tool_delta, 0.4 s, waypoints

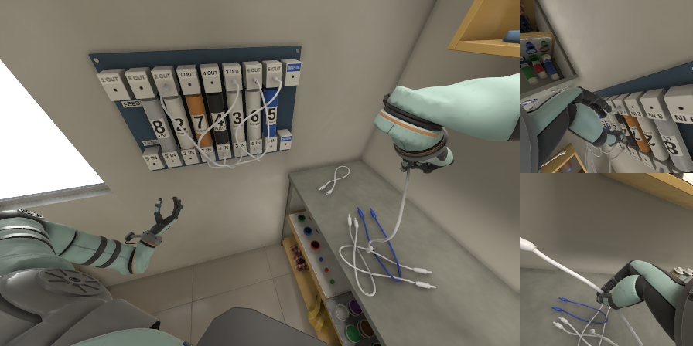R 330 250 297, 13 88 46, 96 0 -27, 0, tips 10 34 104, 15 39 104, 6 38 53. L -334 485 399, 6 -78 63, -64 -51 -57, 37, tips 13 -15 105, 18 -64 105, 3 -64 106. Base. Head 20 40. Camera 1503, -1 66 75, 100 1 0

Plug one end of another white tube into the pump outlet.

R507489486500500500500t506527487i505475485m500500500 L500500500500500500501t500500500i500499500m500500500 B500500500
